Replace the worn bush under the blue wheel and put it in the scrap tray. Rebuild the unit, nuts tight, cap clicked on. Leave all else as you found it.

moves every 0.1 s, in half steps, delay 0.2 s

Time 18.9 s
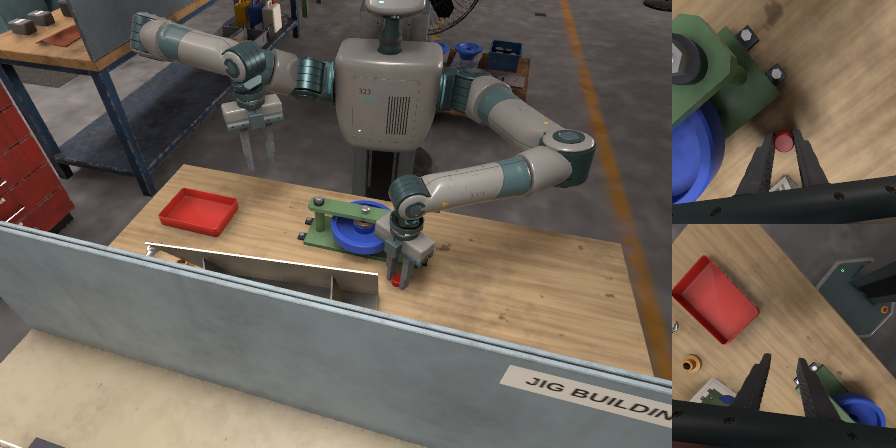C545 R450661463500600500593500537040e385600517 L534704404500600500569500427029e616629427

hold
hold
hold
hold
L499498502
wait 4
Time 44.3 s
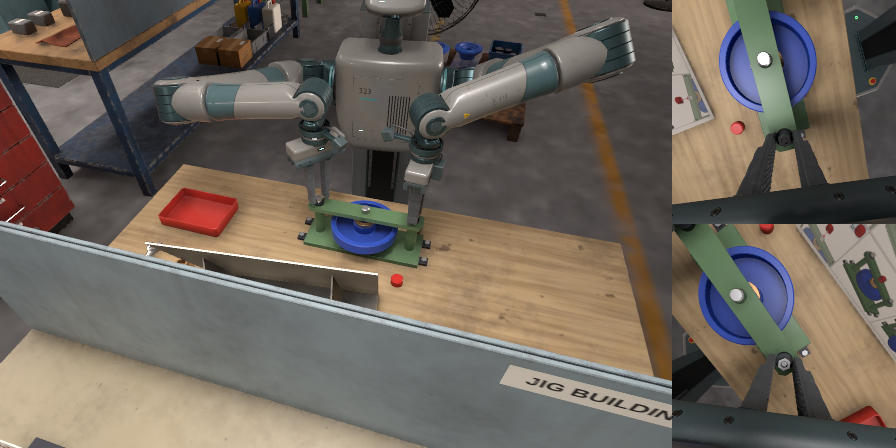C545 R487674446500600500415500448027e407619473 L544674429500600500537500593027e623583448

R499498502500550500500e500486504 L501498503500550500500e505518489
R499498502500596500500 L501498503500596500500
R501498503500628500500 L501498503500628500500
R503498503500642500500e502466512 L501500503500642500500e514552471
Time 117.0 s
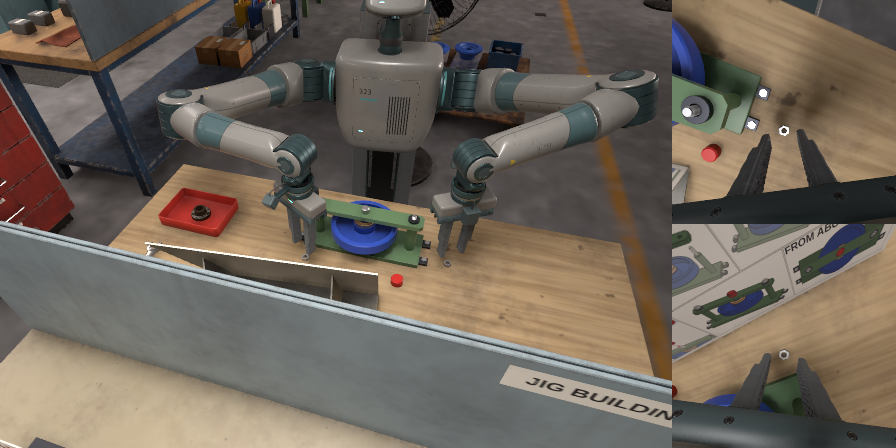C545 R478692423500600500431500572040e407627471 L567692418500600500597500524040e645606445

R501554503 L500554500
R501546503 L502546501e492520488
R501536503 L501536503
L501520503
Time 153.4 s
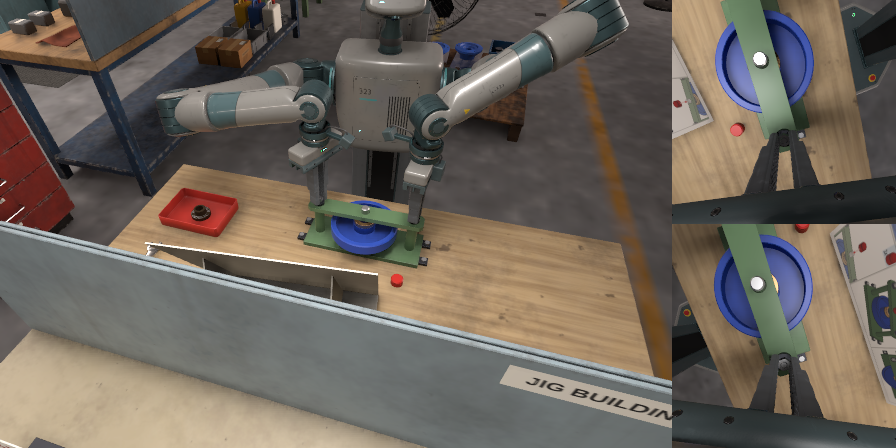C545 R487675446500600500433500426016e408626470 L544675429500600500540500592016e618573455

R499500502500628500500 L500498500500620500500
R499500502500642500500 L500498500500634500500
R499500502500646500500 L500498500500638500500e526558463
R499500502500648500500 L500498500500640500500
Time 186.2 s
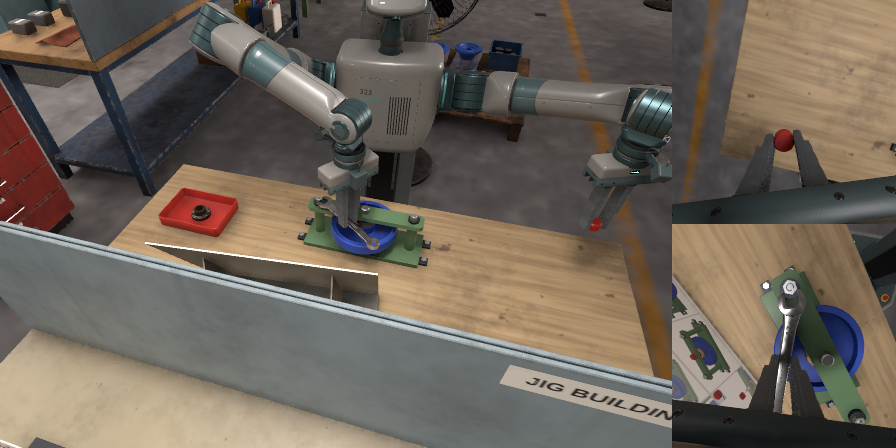C545 R505674426500600500580500560017e438583473 L635662408500600500401500489029e682626472

R504498517500484500500
R501498518500482500500e500500500
R498498521502484501500
R492498520502486501500
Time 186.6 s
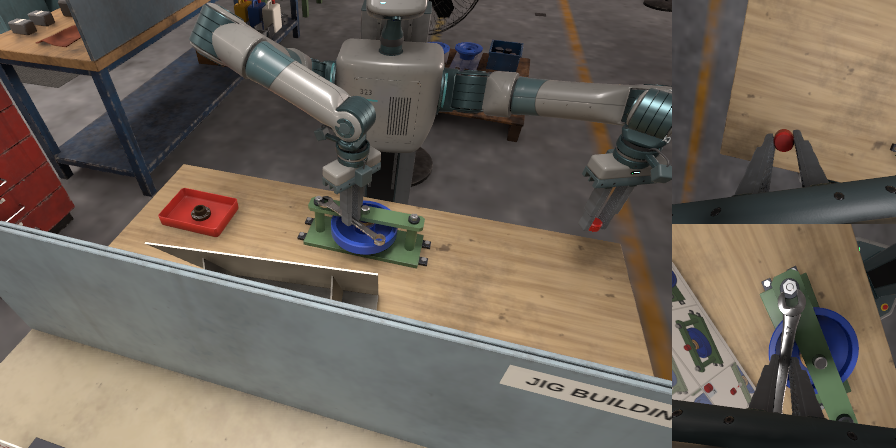C545 R507674427500600499574501567017e438583473 L635662408500600500401500489029e682626472

R483500519
R497498503500502500500
R498498499502502501500
hold
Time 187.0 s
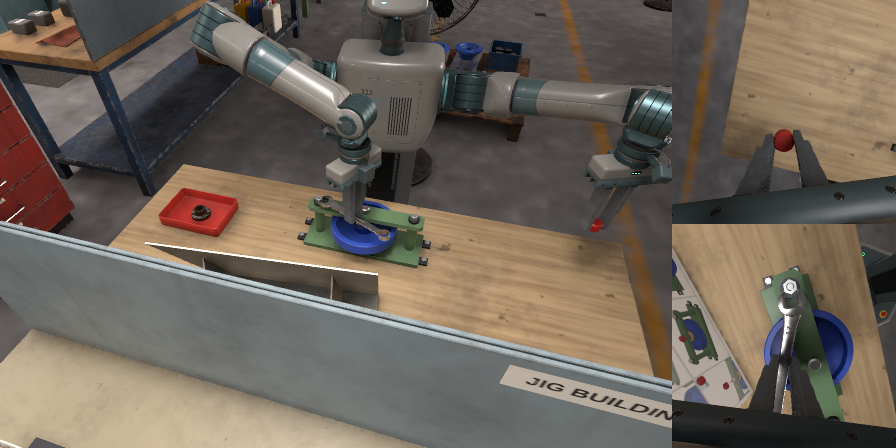C545 R508674429501600499569500573017e437582473 L636662408500600500401500488029e682626472

hold
hold
hold
R498498506499498502500
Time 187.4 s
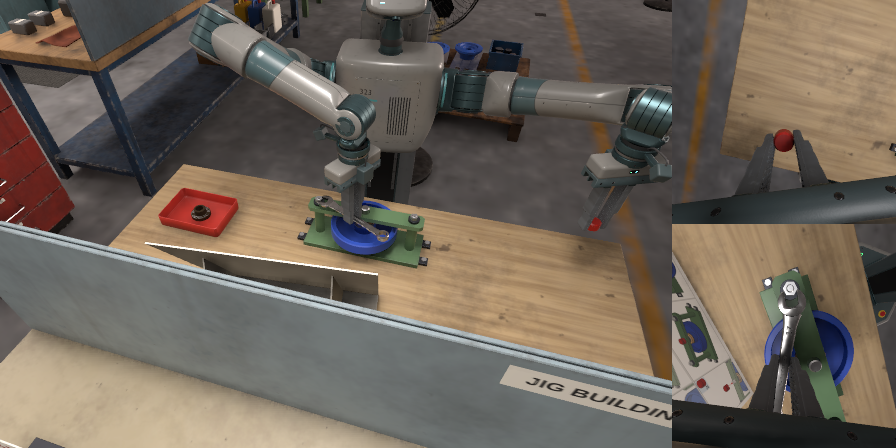C545 R507674429501600500570500572017e437583473 L635661408500600500401500489029e682626472

R494500508499496502500
R489500511501494503500
R487500512
R481500514502494501500
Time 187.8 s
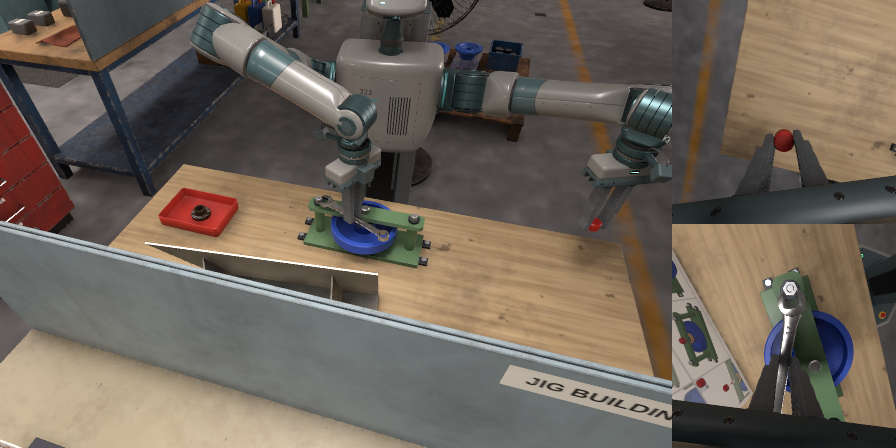C545 R508674429500600500569500572017e438583473 L635662408500600500401500489029e682626472

R497498503500500500500
hold
hold
hold
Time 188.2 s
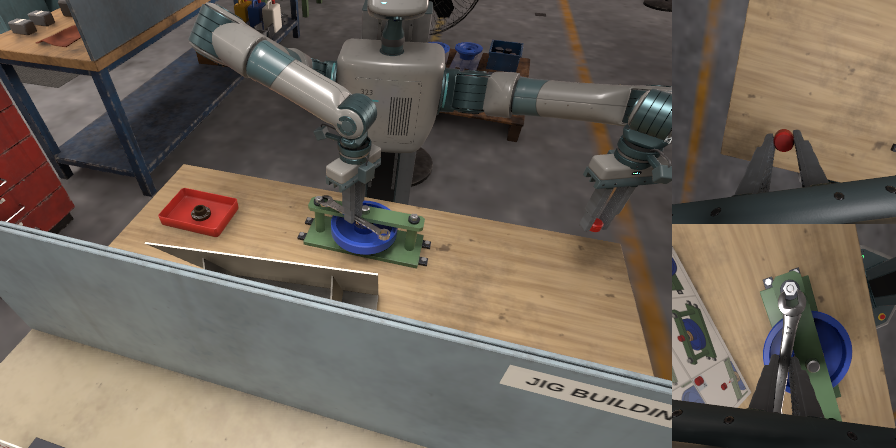C545 R508674429501600500568500574017e437583473 L636662408500600500401500488029e682626472

hold
hold
R489500495501510503500
R483500489501520503500
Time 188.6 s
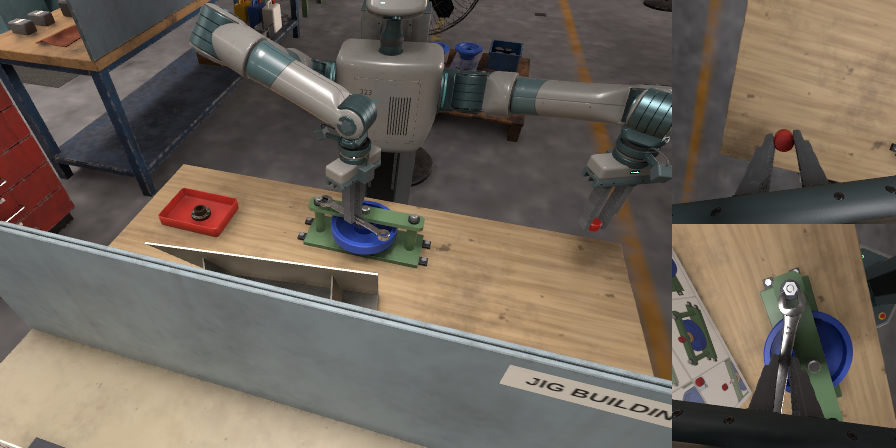C545 R508674429500600500568500573017e437583473 L635662408500600500401500489029e682626472

R479500483501528503500
R479500483500530500500
R479498483500528500500
R483498484500522500500
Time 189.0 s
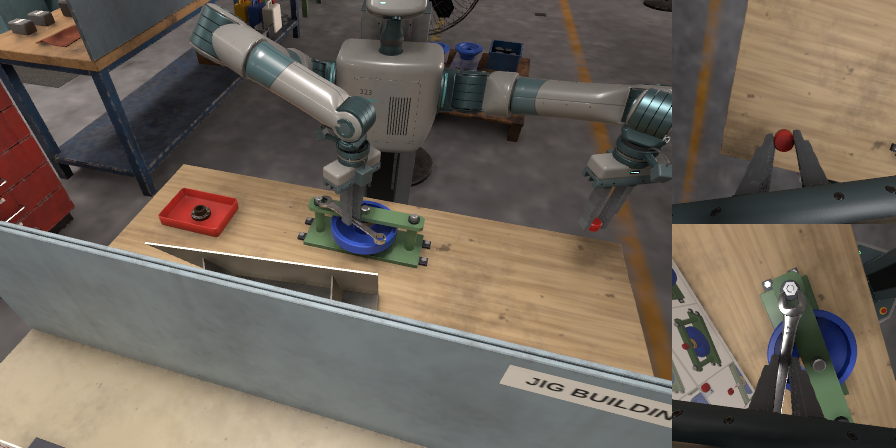C545 R506675427499600500574500567017e438583472 L635662408500600500401500489029e682626472

R488498487499516502500
R496498490
R499498493497504501500
hold
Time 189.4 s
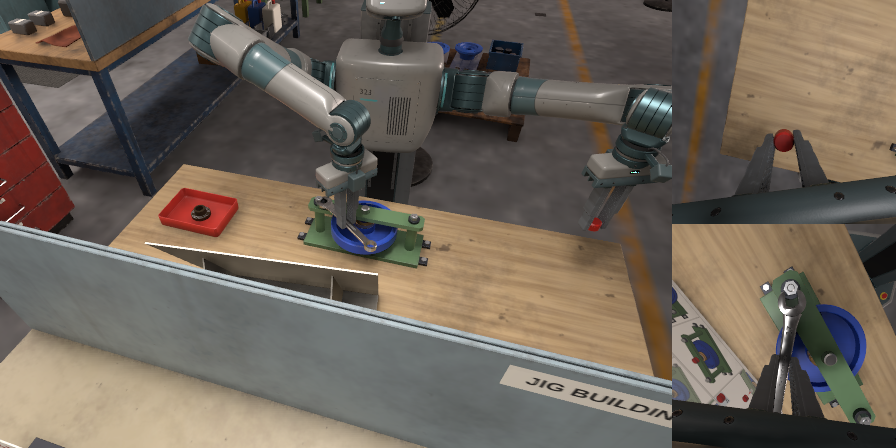C545 R503675425499600501583500556017e438583472 L635662408500600500401500489029e682626472

hold
hold
R493496497501510498500
R489496491500518496500
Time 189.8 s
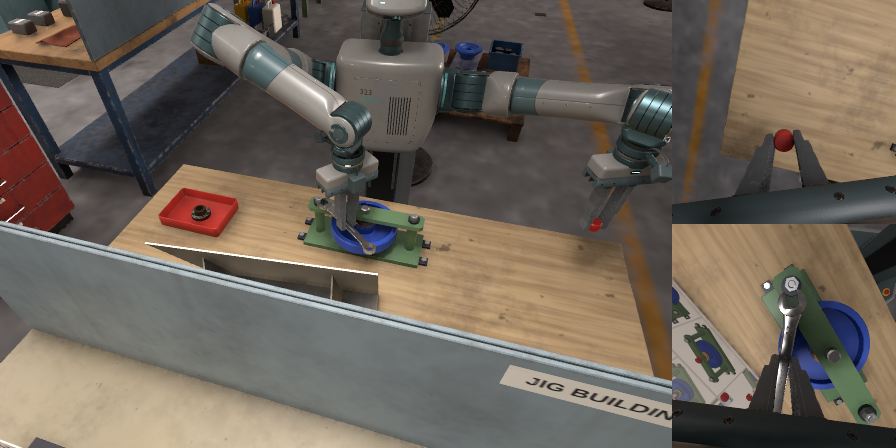C545 R503675423499600500584501555017e438583472 L635662408500600500401500489029e682626472

R481496488499526497500
R480496492499526497500
R483496495500520500500
hold
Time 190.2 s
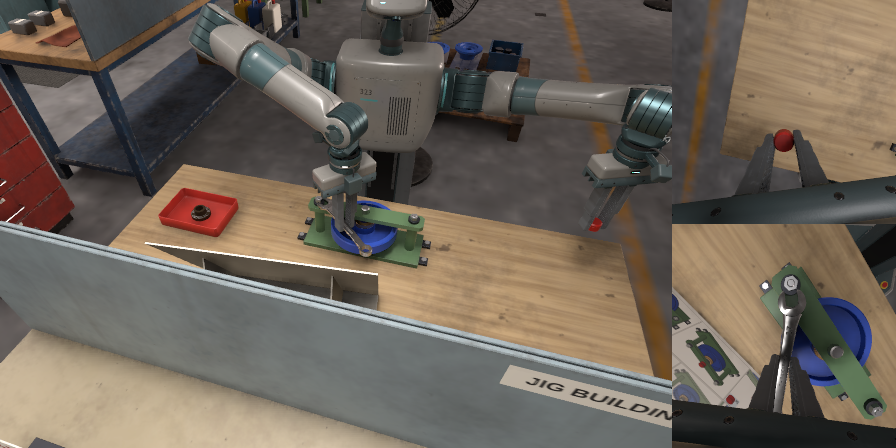C545 R502675422500600500588500548017e437583473 L635662408500600500401500489029e682626472

hold
hold
hold
R498498506
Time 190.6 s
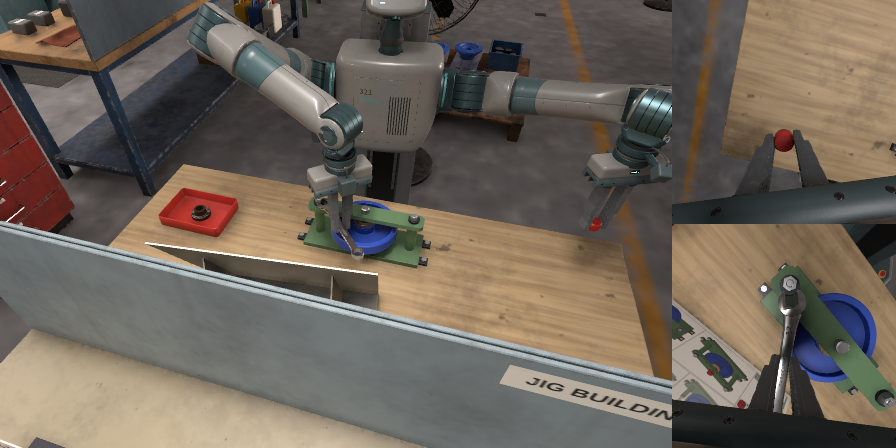C545 R500675421500600500592500540017e436583473 L635662408500600500401500489029e682626472

R495498507500502500500
R491498507500504500500
R486498503500508500500e500494504
R485498500500510500500e500496504
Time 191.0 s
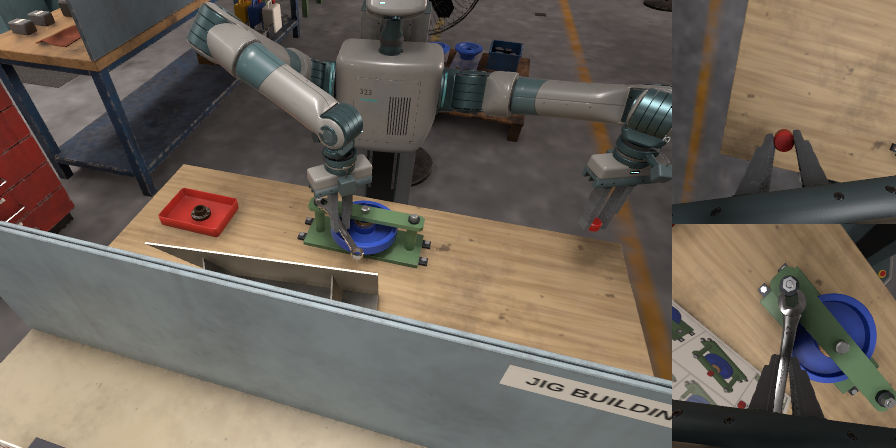C545 R500675421500600500592500539017e436583473 L635662408500600500401500489029e682626472

R483498499500512500500
R484498498499512502500
R484496498499514502500
R484496498499514502500
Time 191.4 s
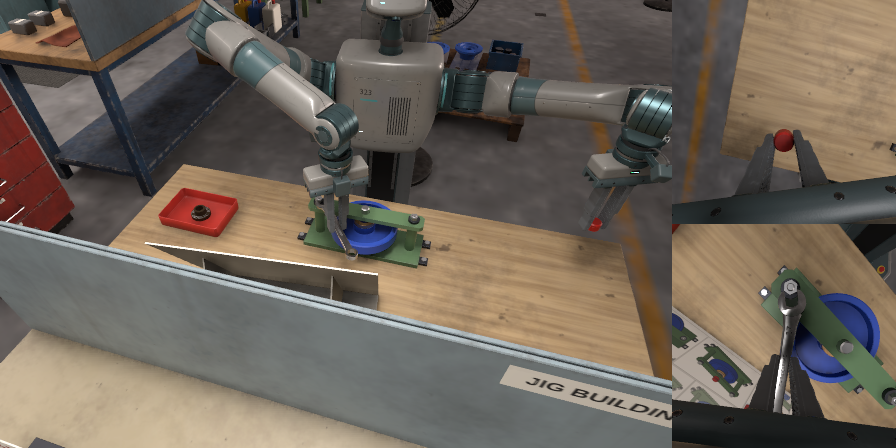C545 R498675421500600500594500534017e436582474 L635662408500600500401500489029e682626472

R483496499498514499500
R482498501498514499500
R481498503500514500500
R483498504500514500500
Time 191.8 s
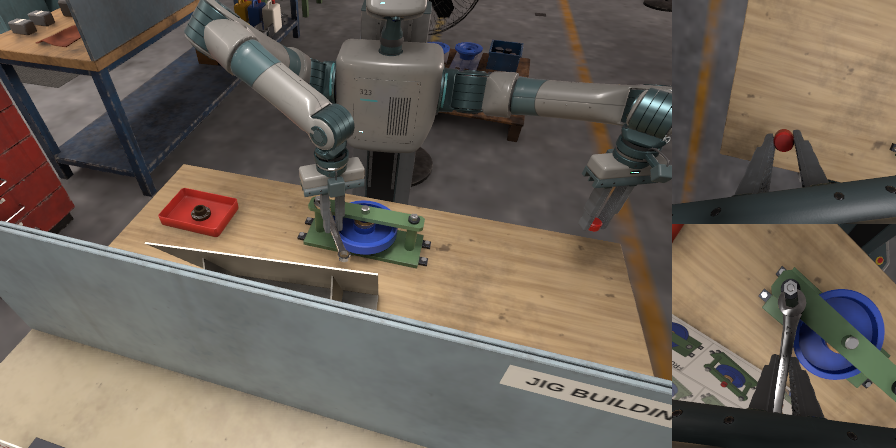C545 R495675420500600500597500525017e435581476 L635662408500600500401500489029e682626472

R482498506500512500500
R485498509500508500500
R488498513499506502500
R489498515
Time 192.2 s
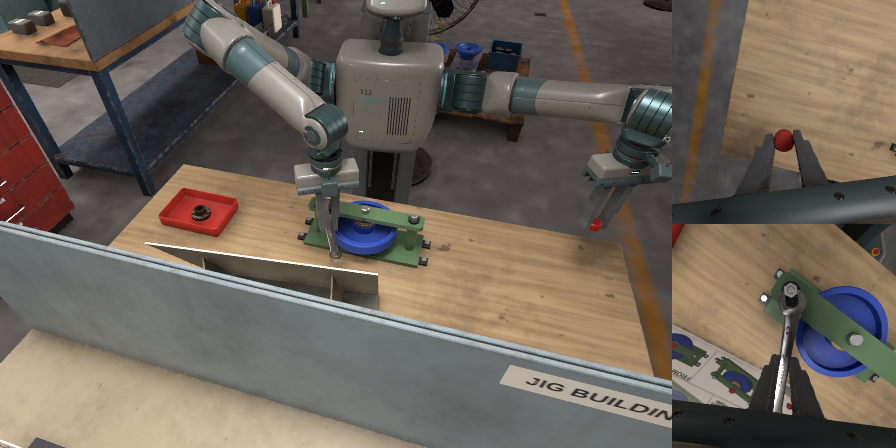C545 R493675421501600500599499517017e433581477 L635662408500600500401500489029e682626472

R489498515500502500500
R491498516502502501500
hold
hold
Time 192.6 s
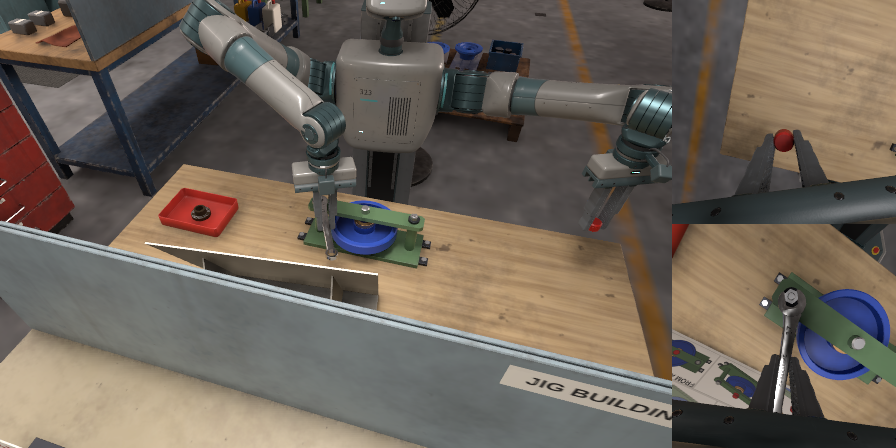C545 R491675423500600500599500516017e432580478 L635662408500600500401500489029e682626472

hold
R497498501
R490498503500510500500
R482498501498520499500
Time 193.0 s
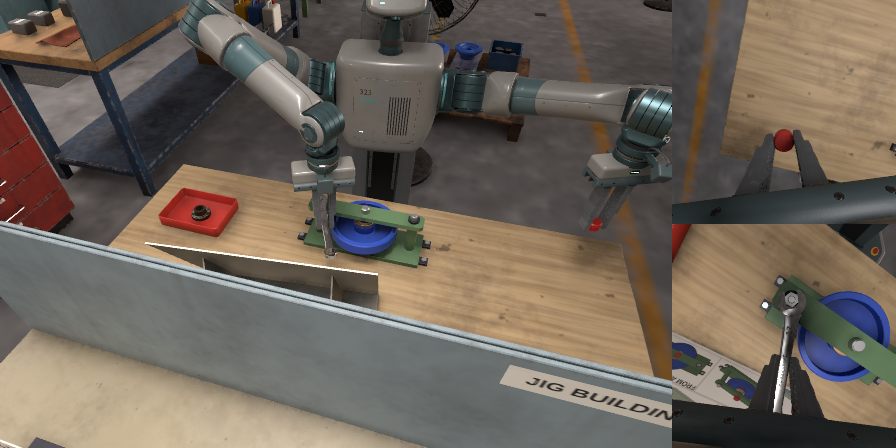C545 R491675423500600500599500515017e432580478 L635662408500600500401500489029e682626472

R471496501498532499500e482506506
R464498503500540500500e472514506
R460498503500544500500e470514505
R458498507502546501500e467516506
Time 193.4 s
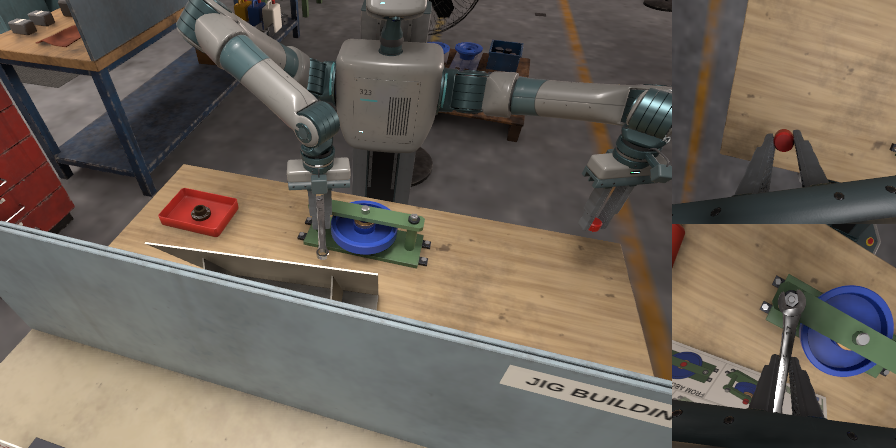C545 R488675423500600499600500503017e430580480 L635662408500600500401500489029e682626472

R458498508500546500500e466516510
R458498513500546500500e469514511
R457498515502548501500e467516512
R458498517501548503500e467518512
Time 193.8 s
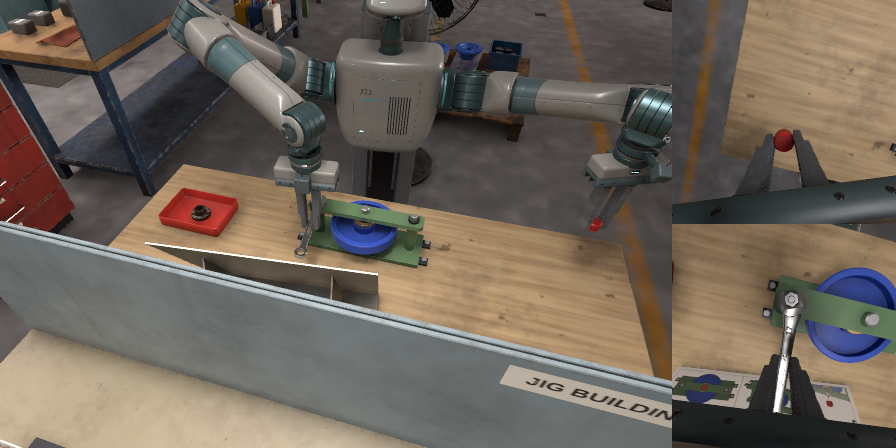C545 R482675423501600500597499477017e425582481 L635662408500600500401500489029e682626472

R459498522501548503500
R460498524501548503500
R461498527502548501500e473506519
R462498530502548501500e466514519
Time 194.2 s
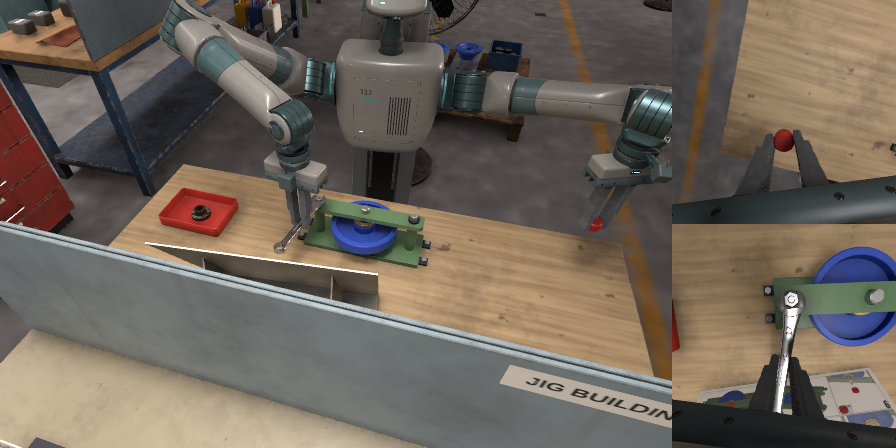C545 R476675425501600499588499452017e418584484 L635662408500600500401500489029e682626472

R463498532502548501500e466514519
R464498535502548501500e466516519
R467498538502548501500e466518520
R468498541504548502500e469512522
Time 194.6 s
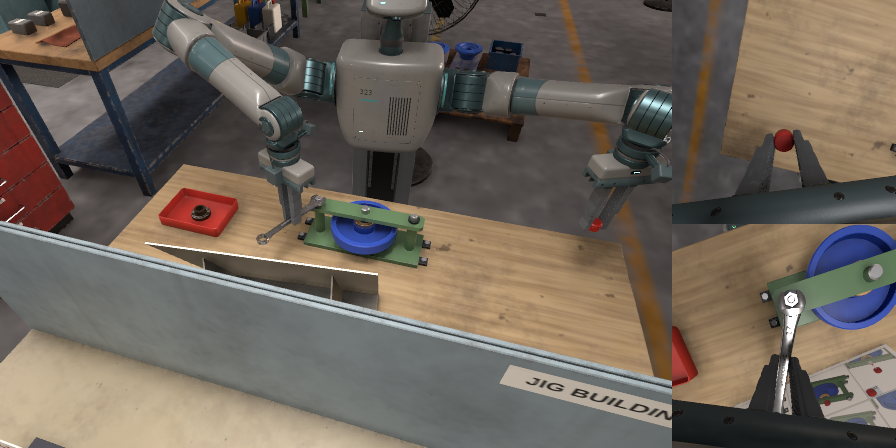C545 R470675429501600499569499428017e412585489 L635662408500600500401500489029e682626472

R472498542504548502500e475504524
R473498545504550502500e476506522
R476498548504550502500e472512521
R478498549504550500500
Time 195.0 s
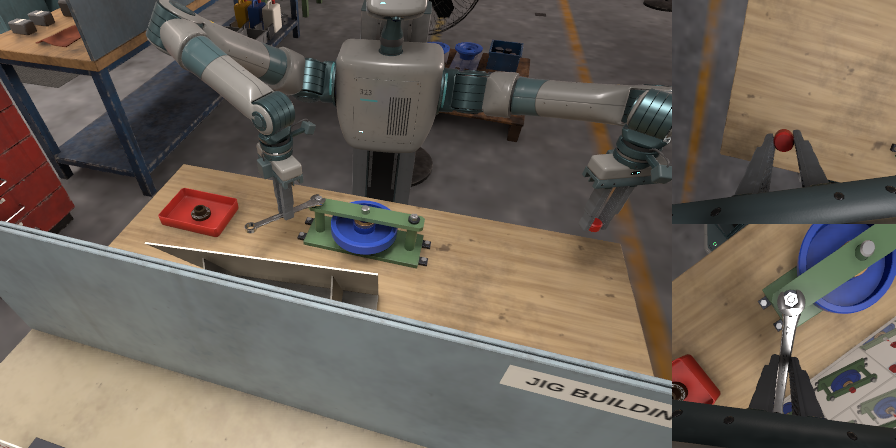C545 R467675433501600498551498414017e408587493 L635662408500600500401500489029e682626472

R481498551504550500500
R485498552504550500500
R488498556506550500500
R492498555506550500500
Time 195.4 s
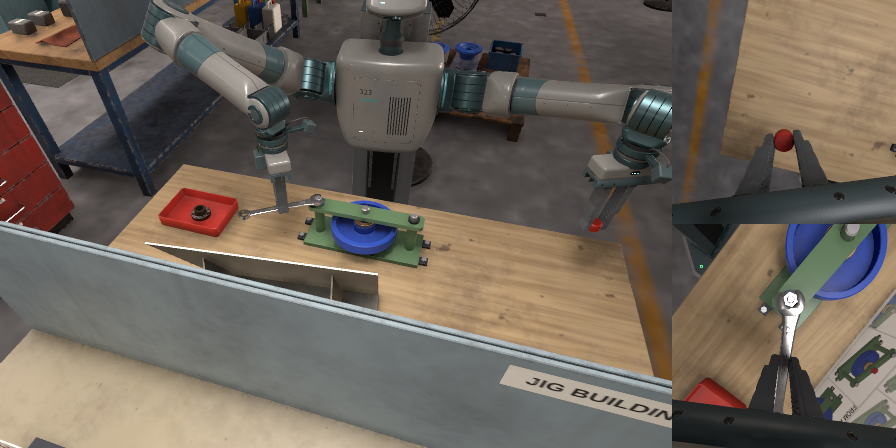C545 R464675440501600497522497403017e402587499 L635662408500600500401500489029e682626472

R494498556506548500500
R497498555506546500500
R500498548506538500500
R500498541507528499500
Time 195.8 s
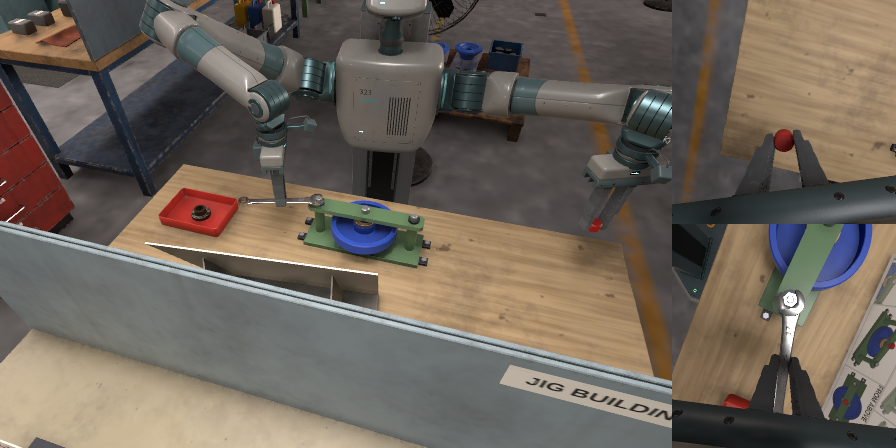C545 R463675445500600497499497400017e401585502 L635662408500600500401500489029e682626472

R500498532507518499500
R500498526
hold
hold
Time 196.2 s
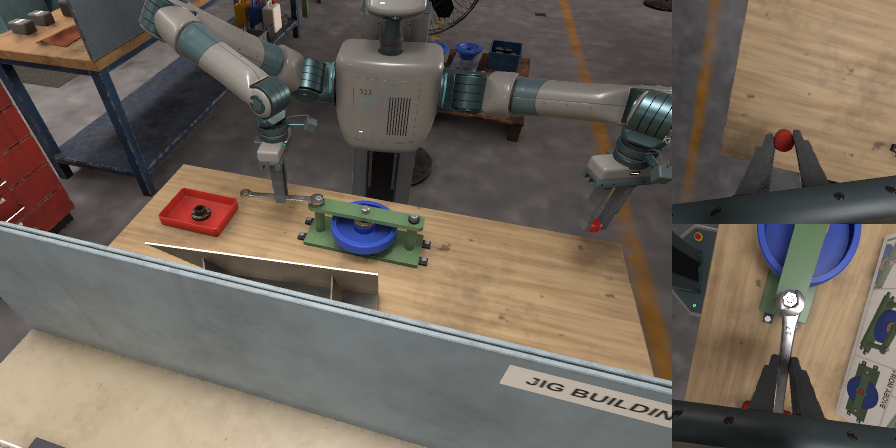C545 R463675448500600497486497401017e401583505 L635662408500600500401500489029e682626472

hold
R500498515507500499500
R499498508507496499500
R497498501506492500500
R497498497504488500500
R495498496
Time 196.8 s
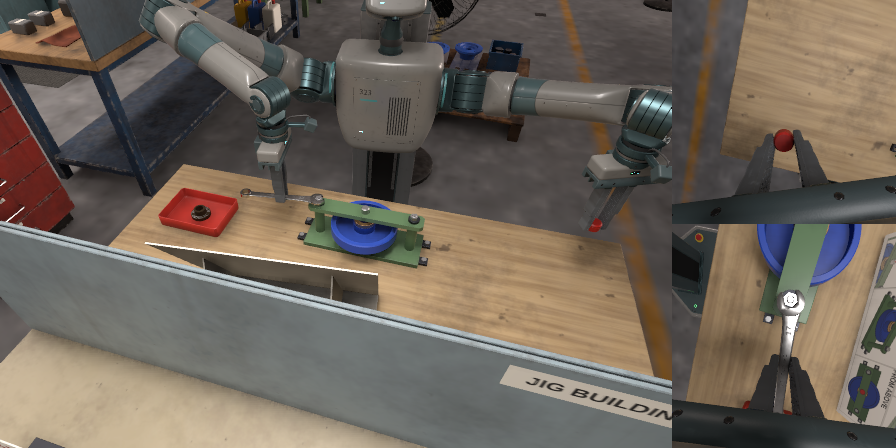C545 R463675448500600498486498401017e401584505 L635662408500600500401500489029e682626472

R493498497
R488498497
R481498499
R475498498
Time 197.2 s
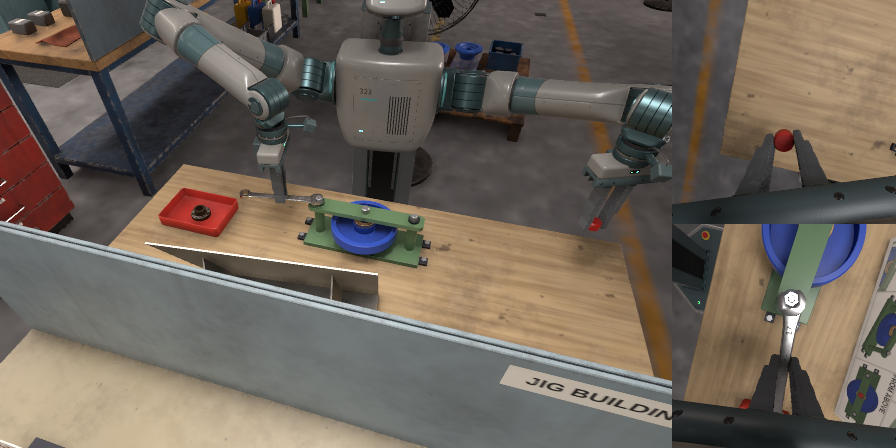C545 R463675448501600500490500400017e401585503 L635662408500600500401500489029e682626472

R472498495500496500500
R480498481500480500500
R490498461500460500500e495538465
R505498440500438500500
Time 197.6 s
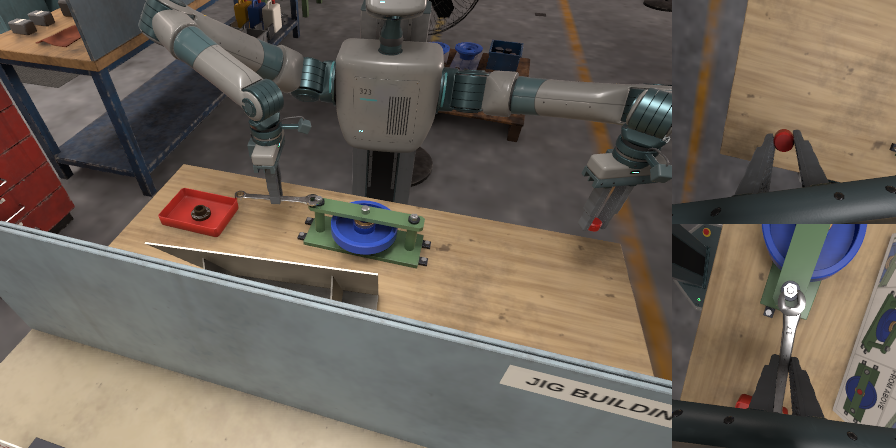C545 R460675447501600500491500400017e400586504 L635662408500600500401500489029e682626472

R518498425500422500500
R531498420498410499500
R541498422498406499500
R552498426498406499500
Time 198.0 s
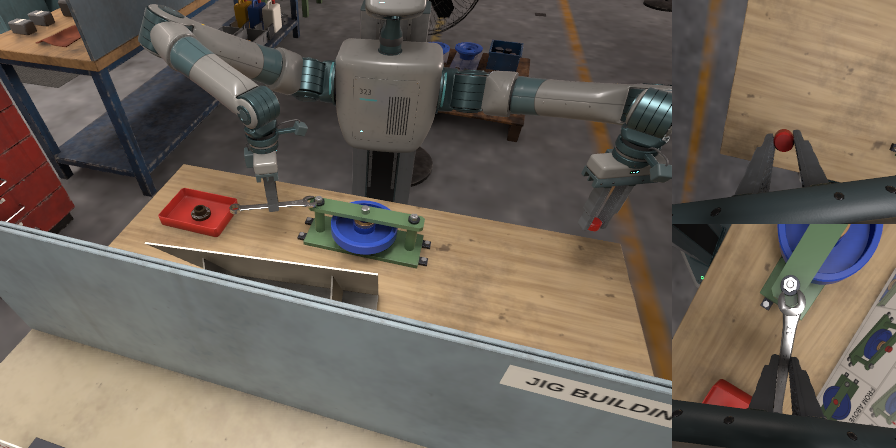C545 R459675438500600501521501402017e400592497 L635662408500600500401500489029e682626472

R562498434498406499500
R569498444498408499500e557516430
R570498455498414499500
R559498468498432499500
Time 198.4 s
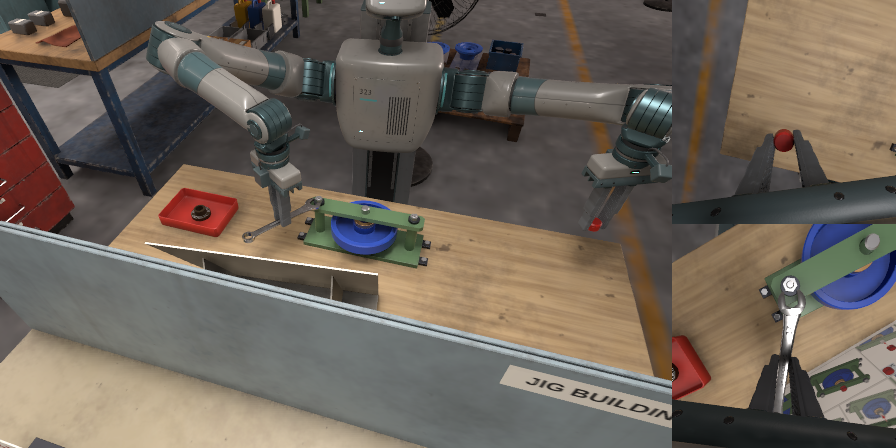C545 R467675426500600501567501426017e407596485 L635662408500600500401500489029e682626472

R543496481498452499500
R523498490498472499500
hold
R502498501
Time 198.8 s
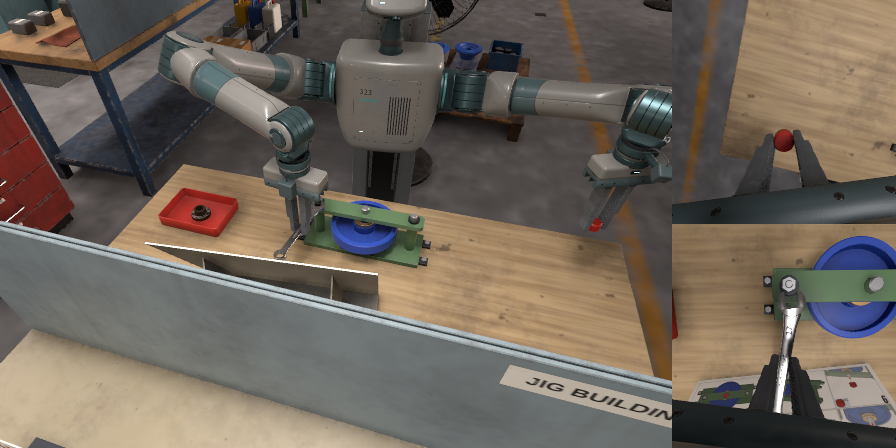C545 R478675419500600501592501460017e415598476 L635662408500600500401500489029e682626472

hold
hold
R500498506
R499498508
R498496510
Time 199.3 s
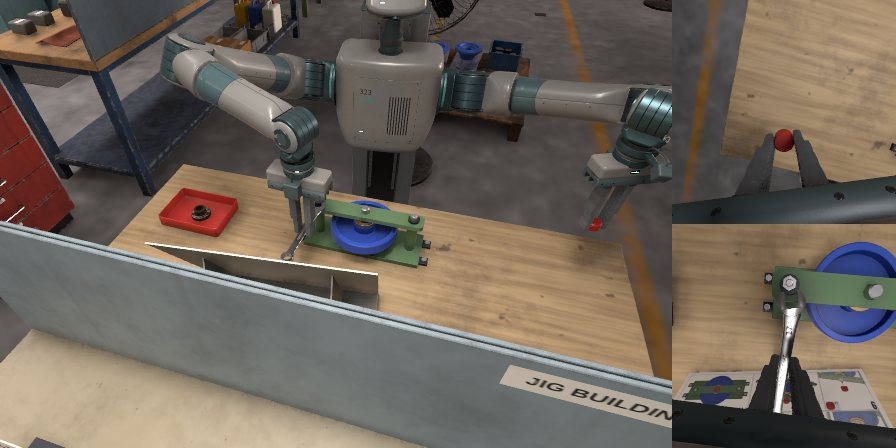C545 R479675419500600500594500466017e416598476 L635662408500600500401500489029e682626472

R494496510498504499500
R489496511498508499500
R485498511500512500500
R485498511500514500500
